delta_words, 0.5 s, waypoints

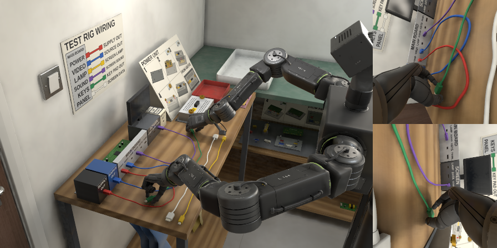R 33 838 1303, -16 79 59, -98 -6 -19, 13, tips 13 21 105, 13 57 105, 6 36 62, -9 34 55, -18 33 50. L -113 839 888, -39 89 -24, 60 5 -80, 13, tips 10 -20 105, 13 -56 105, 6 -36 62, -8 -34 55, -18 -33 49. Base. Camera 851, 0 53 85, 100 -1 0

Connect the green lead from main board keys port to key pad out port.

R down 4 away 1 tipaway 11 cw 1 tipleft 3 open 1t501500500i500500500m500500500r500500500l500500500 L right 2 down 3 away 2 tipnear 12 ccw 1 tipleft 17 open 2t503501500i500500500m500500500r500500500l501500500 B500500500
